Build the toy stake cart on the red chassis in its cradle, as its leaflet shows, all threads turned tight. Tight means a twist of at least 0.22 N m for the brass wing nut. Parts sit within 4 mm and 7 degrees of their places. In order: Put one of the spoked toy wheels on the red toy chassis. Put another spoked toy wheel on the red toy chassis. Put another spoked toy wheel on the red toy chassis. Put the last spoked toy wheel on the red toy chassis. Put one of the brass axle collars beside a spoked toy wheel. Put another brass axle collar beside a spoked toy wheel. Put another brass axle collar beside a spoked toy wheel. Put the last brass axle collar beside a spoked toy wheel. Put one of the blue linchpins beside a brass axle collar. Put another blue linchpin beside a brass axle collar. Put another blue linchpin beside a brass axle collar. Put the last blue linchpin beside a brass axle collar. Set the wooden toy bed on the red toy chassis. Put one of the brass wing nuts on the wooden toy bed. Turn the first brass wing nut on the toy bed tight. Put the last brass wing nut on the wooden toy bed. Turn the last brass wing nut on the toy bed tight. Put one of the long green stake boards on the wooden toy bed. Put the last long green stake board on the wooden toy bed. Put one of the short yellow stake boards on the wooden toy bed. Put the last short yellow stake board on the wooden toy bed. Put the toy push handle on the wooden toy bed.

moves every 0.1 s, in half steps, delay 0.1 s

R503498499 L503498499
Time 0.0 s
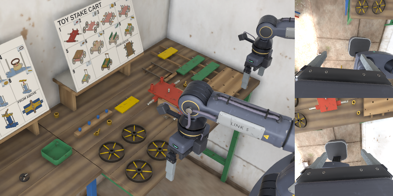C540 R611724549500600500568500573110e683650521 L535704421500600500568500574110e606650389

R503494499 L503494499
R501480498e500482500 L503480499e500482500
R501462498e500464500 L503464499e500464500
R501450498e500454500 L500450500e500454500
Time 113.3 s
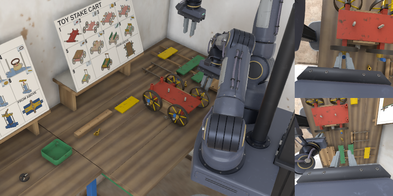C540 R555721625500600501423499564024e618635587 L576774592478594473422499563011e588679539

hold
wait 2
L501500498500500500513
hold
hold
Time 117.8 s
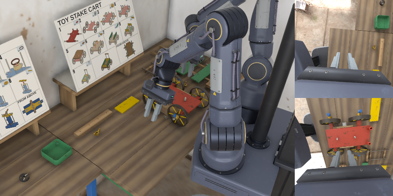C540 R553746585500600501423499564024e611635586 L514744510478594473422500563024e559631483

B501494476
B502490462
B502487450
B503485440
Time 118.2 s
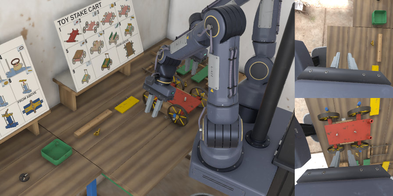C540 R559746591500600501427499568024e617635588 L515744518476594475426500568024e559631489

B503483433
B503481427
B503480424
B503479421
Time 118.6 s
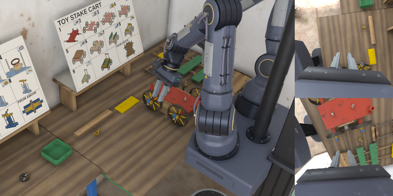C540 R579746605500600501441499581024e636635591 L523744542472594480441500581024e560631505

B503480422
B503480425
B503483433
B503485441
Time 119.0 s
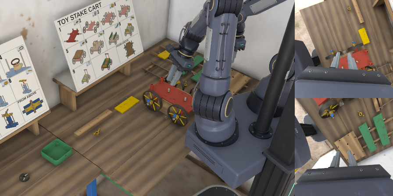C540 R607747617500600501461499592024e658635590 L537744568468594486460500592024e565631523

B502487450
B502490462
B501493474
B501497488
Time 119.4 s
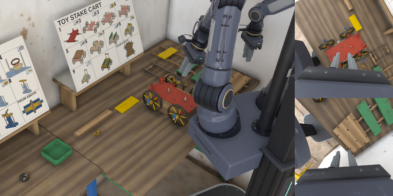C540 R626746621500600501475499597024e673635587 L550743583466594491475500597024e570631534

hold
hold
hold
hold
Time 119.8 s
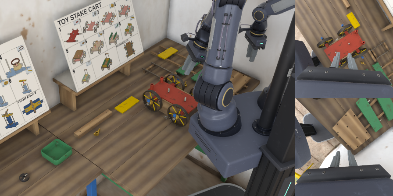C540 R628746621500600501477499597024e675635586 L551744585466594492477500597024e571631536

R502492494499514502512 L509506510499514496512
R505482491498528506500 L519514524498528493500
R508474488495544509500 L531524538498544489500
R511470487492558510500 L540530548499556485500
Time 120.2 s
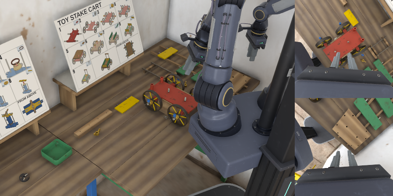C540 R629745620499600500487500599024e676634584 L553745587468595495486501599024e571631538

R508470488492566512500 L547532555498566482500
R504474489493566513500 L547532555498568482500
R503482491493568513500 L548534555497568480500
R503490492492568512500 L549534553497566480500
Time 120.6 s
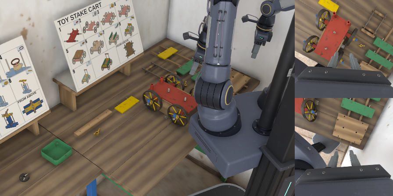C540 R630739618490599498530505595036e681633576 L562752598479598504530502595036e567634546

R499500496492568512500 L547534553498566480500
R497506497492568512500 L549534553498568480500
R494510498493566513500 L548532551498568482500
R496512501493568513500 L550534551498568482500
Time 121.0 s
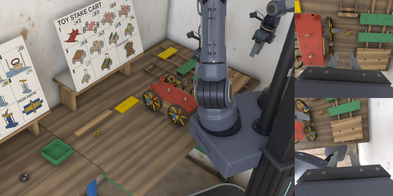C540 R630739618480598499571515569036e683633572 L572759610496600508571497570036e560640557

R496514501492568512500 L548534551498568480500
R495520502492568512500 L548534551497568480500
R492536504493568513500 L548532551497568480500
R492556506493568513500 L549532549498568482500
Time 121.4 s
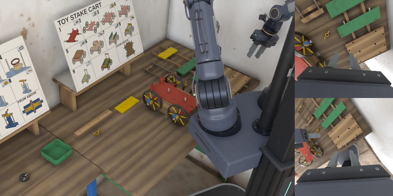C540 R629742618473596506593525526036e684633572 L583766621512599503595487529036e550652570

R488580509493568513500 L547532548498568482500
R486594510493566513500 L545532548498566482500
R483604511492564512500 L545534548498568480500
R485600512494558511500 L542530542498564482500
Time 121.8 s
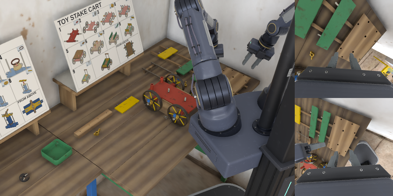C540 R627758621469594515592533478036e675635587 L593773632524597491595475481036e545670583

R491586507495546507500 L536524536499554485500
R494566504498534506500 L529518527500540489500
R495544502499522504500 L518512515500528494500
R497526501499514502500 L510506508499516496500
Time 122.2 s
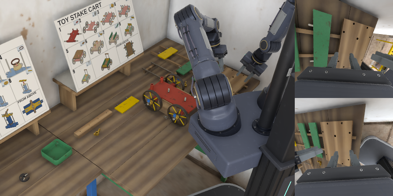C540 R625776623470593522576537447036e659645609 L600779640529593479577464448036e549687592

R498510499 L503502503
L500500500501502498500
hold
hold
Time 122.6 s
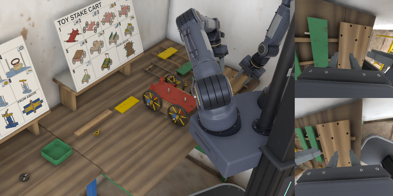C540 R624780623471593523572537442036e656649613 L602780641529593476572462442036e551690594

hold
Re488500498
R499500497e476498496
Re470498494
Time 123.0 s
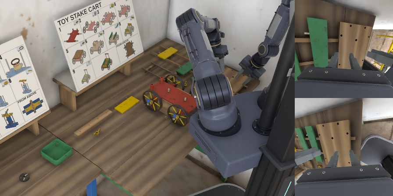C540 R624780623471593523572537442036e656649613 L602780641529593477572462442036e551690594

Re471496492
hold
hold
hold
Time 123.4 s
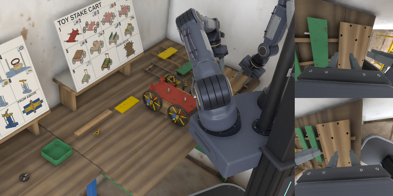C540 R624780623471593523572537442036e651648612 L602780641529593477572462442036e551690594

R501506498 L502504494
R501514496 L505512493
R501522496 L502522494
R501526498e474528527 L501528498
R500524500e475528523 L498524499
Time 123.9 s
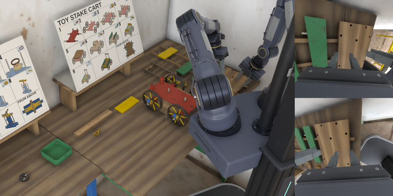C540 R625783623471593523573537442036e649651615 L602783641529593476572462442036e551692594

R499518497e483522517 L499518497
R501512496 L499512497
R501506498 L501506498
R496504501 L504502495
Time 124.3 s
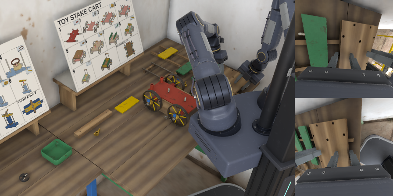C540 R625787623471593523572537442036e645655618 L602787641529593476572462442036e551694595

R492500504 L507500492
R490498505 L508498490
R490498505 L508498490
R490498505 L508498490500500500500
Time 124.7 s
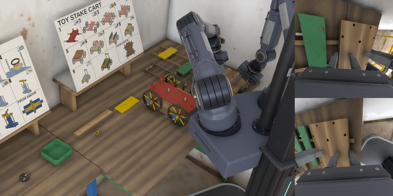C540 R624788624471593523573537442036e644656619 L603788640529593477572463442037e552694595

hold
hold
R492494506 L509496493
R492484506 L509484493
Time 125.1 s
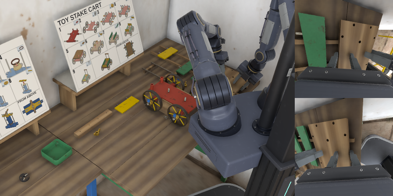C540 R624788624472593522573536441037e644656618 L603788640528593478573464442037e552693595

R492470506 L507470492
R492452504 L508454490
R492440504 L508442490
R492432504 L510434491e493470489
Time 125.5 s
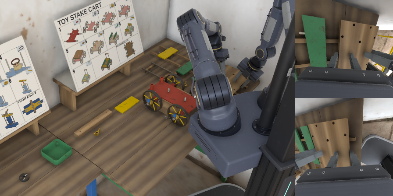C540 R623783624472593522573536441037e647650614 L603783640528593478573464442037e552690594

R490428503 L508430490497498497500e489470488
R487430502503496503500 L501430485497496497500
R482430498503492503500 L493430478497492497500
R471432492503484503500 L480434467497484497500
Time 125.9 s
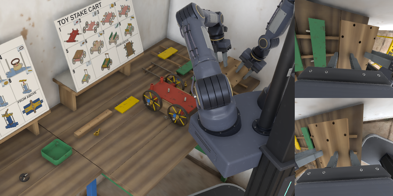C540 R623770624472593522573536442037e657639600 L602769640528593478574465443037e549682591

R460438486503476503500 L467440455497476497500
R452452481503468503500 L455454446497470497500
R446466479503464503500 L449470440498466495500
R440480477503464503500 L448484437498464495500
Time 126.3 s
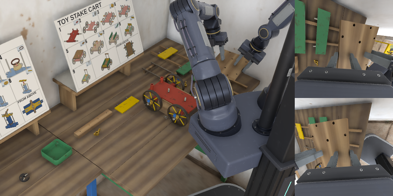C540 R617758620469593517581536454037e667634589 L595758633531594483582465455038e541669581

R440490477503464503500 L450492438497464497500
R438496476502462505500 L450496436497464497500
R438498476502464505500 L452496437499464496500
R437496476502464505500 L454498439499466496500
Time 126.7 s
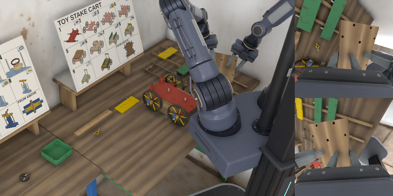C540 R607756615466594508591535477037e666636592 L582756621535593492591464478038e530659567

R437496476502464505500 L455498440499466497500
R437498476502464505500 L457500440497464497500
R435498475502462505500 L457500440498464495500
R433498474502464505500 L459500441499464496500
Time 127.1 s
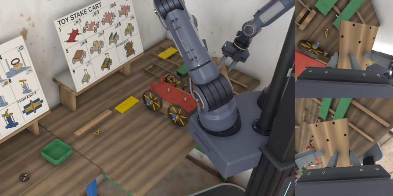C540 R596757610465594499594535501037e661638598 L570756609536593501593464502038e525651553

R431498474500464506500 L459498441501464498500
R432498472500464506500 L461498442499466496500
R430498471500462506500e465530539 L460500444499464496500
R428496468501464504500e460530535 L462500446499464496500
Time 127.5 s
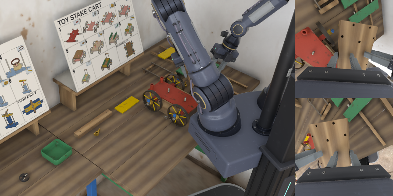C540 R584757605466593490590536525037e654642604 L559756597534593511590464526038e523645539

R428496468501464504500 L462500446501464498500
R427498468500464506500 L462500446501464496500
R427498466498464506500 L464500447501466496500
R428498464498464506500 L465500449501466496500
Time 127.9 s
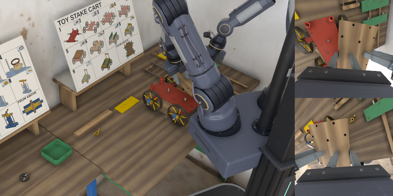C540 R571757600470594481581535548037e645648610 L549757586531593519580464548038e524641526

R426498463498464506500 L464500451501464498500
R430506465498466506500 L467508455501466498500
R437514467498470506500 L473516461501472498500
R456524474499480504500 L485524476503482497500
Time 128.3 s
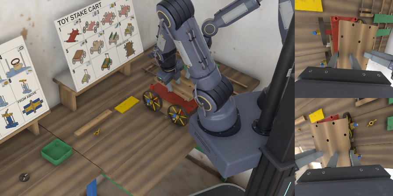C540 R558758594476593474566536566037e634655614 L540757575525593526565464567038e527638515

R477526481499490504500 L497530490503492497500
R489524488 L506528500
R493518489 L509520503501500498500
R495512490 L509512505
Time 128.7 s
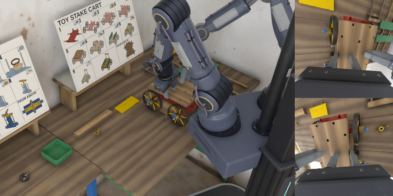C540 R553763592478594472559535572037e627660616 L537763571523593529559463572038e524640516

R495506490 L509506505
L509502505
hold
hold
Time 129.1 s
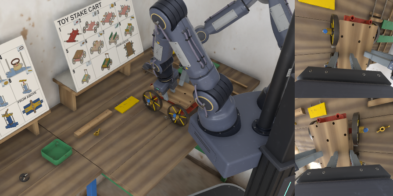C540 R553766592478594472559535572037e626661616 L537765571523593528558464573038e523641518

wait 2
R497498490
R499498491498502506500 L511500506504502499500
R501502492 L513504507
R501504492500502506500 L514506507506504500500
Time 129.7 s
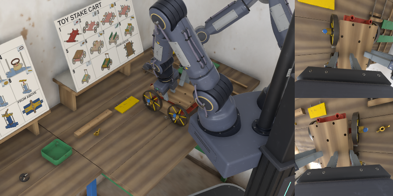C540 R553766592477593473559536572037e626661616 L537766571522593529559464572038e522641518

R500504494 L514506509
R499504491 L513508507
R496508492499500504500 L511510506
R494510492 L509510505
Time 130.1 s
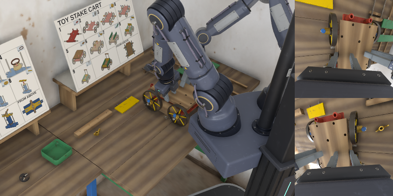C540 R554768592476593474559536572037e626661616 L538768572522593530560463571038e521642520

R495508490 L507510505
R495508490 L509510505
R495508490 L509510505
R494510492 L509510505
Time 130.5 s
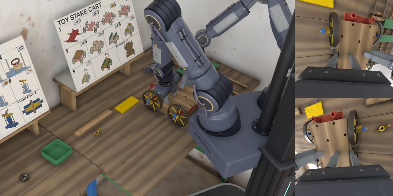C540 R554770592476594474559535572037e625662617 L538770572522593530560463571038e519644522

R494508492 L507510505
R495504490 L509508505
R495502490 L509504505
hold
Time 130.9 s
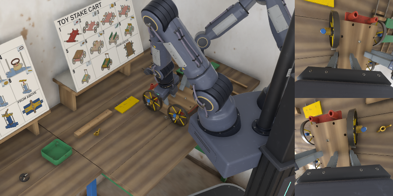C540 R554772593476594474559535572037e624663617 L538772572522593530560463571038e516646524

L509500505
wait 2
R496498494497500503500 L506500502
R498494499495498502500 L501500498501500498500
R500474500494498500500 L496500494
R502454501 L493496491499498497500
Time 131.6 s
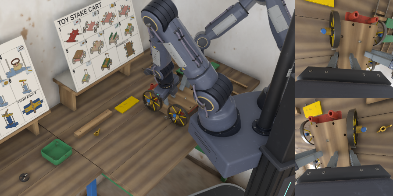C540 R554772593476593473559536572036e624664618 L538772572522593530560463571036e516646524

R502448501 L491474488
R503454499 L496452492499500497500
R503468499 L499446496
R503482499 L503456499
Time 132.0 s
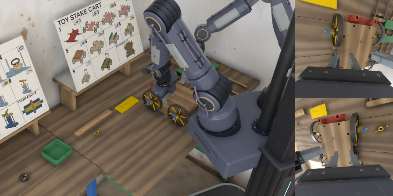C540 R554763593476593471559537572036e629660617 L536767570523593529559463572036e520643518

R502490501 L502470501
R502496501 L502482501
L503490499
hold
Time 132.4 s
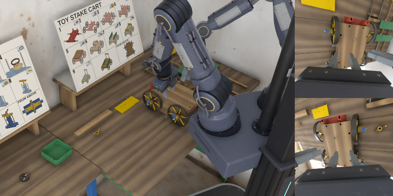C540 R554761593476593471559537572036e630659616 L536761570524593529559463572036e526639513

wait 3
R503498499
R504498499 L503500499
hold
hold
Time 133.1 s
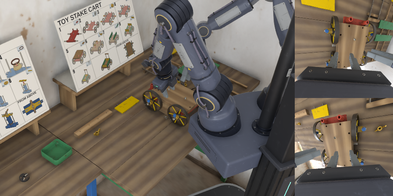C540 R554761593476593471559537572036e630659616 L536761570524593529559463572036e526639513

hold
R503478499
R503458499e520486497
R503446499
R502448501
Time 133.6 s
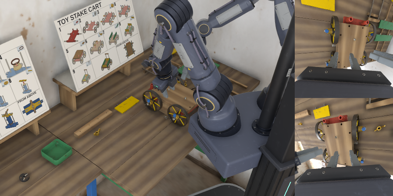C540 R554757593476593471559537572036e632657616 L536761570524593529559463572036e526639513

R502460501 L502498501
R503476499
hold
hold
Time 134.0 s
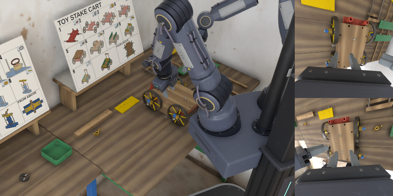C540 R554749593476593471559537572036e635654614 L536761570524593529559463572036e526639513

hold
B500500503
B501498511
B501497524
